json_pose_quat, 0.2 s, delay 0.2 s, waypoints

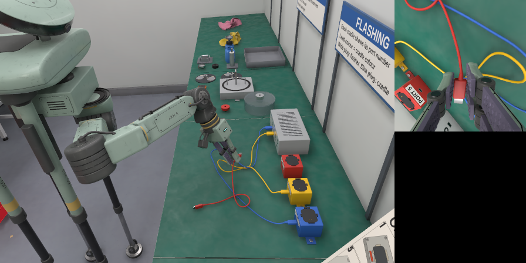R 689 -72 876, 45 -9 -89, -70 59 -41, 15. Base. Camera 653 -841 1525, -8 82 -57, 99 4 -9
{"arm": {"position": [0.689, -0.072, 0.876], "rotation": [0.184, -0.429, 0.873, -0.144], "gripper": 0.015}, "base": [0.000, 0.000, 0.000]}

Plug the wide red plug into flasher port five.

{"arm": {"position": [0.735, -0.011, 0.874], "rotation": [0.141, -0.221, 0.964, -0.052], "gripper": 0.006}}
